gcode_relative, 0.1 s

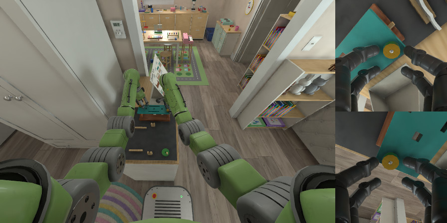R 645 -13 121, 3 -7 -100, 90 44 0, 34, tips 18 -25 147, 18 25 146, -18 25 147, -18 -25 147. L 687 199 121, 5 -5 -100, 71 71 0, 34, tips 19 25 147, 18 -25 146, -18 -25 147, -18 24 146. Base. Camera 123 -9 750, 62 2 -79, 2 -100 -1

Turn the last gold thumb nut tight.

T1 G91 G1 X0.0 Y0.0 Z0.0 A0.1 B0.0 C1.0 S31.0
T1 M100 (thumb) -0.4 3.3 0.5
T1 M100 (index) 0.0 -1.5 0.5
T1 M100 (middle) 0.0 -3.1 0.0
T1 M100 (ring) 0.0 2.6 0.6
T2 G91 G1 X0.0 Y0.0 Z0.0 A0.1 B0.0 C0.6 S30.9
T2 M100 (thumb) 0.0 -3.0 0.0
T2 M100 (index) 0.0 2.4 -0.4
T2 M100 (middle) 0.0 3.1 0.1
T2 M100 (ring) 0.0 -1.8 0.1
